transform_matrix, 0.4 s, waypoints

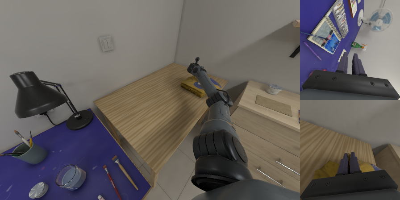R 5 -1057 124, -46 -77 -44, -85 23 47, 9. L 543 321 176, 89 20 -41, 40 9 91, 18. Base. Head -72 42. Camera 186 -79 559, 23 -71 -67, -95 -31 0
right matrix: 0.263 -0.850 -0.457 0.005 -0.590 0.233 -0.773 -1.057 0.763 0.473 -0.441 0.124; gripper: 0.009
left matrix: -0.223 0.396 0.891 0.543 0.975 0.091 0.204 0.321 0.000 0.914 -0.407 0.176; gripper: 0.018
base: 0.000 0.000 0.000
head: -1.255 0.734

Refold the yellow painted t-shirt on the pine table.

right matrix: 0.270 -0.840 -0.471 0.015 -0.599 0.237 -0.765 -1.054 0.754 0.488 -0.439 0.122; gripper: 0.005
left matrix: -0.223 0.396 0.891 0.543 0.975 0.091 0.203 0.321 0.000 0.914 -0.407 0.176
head: -1.253 0.734
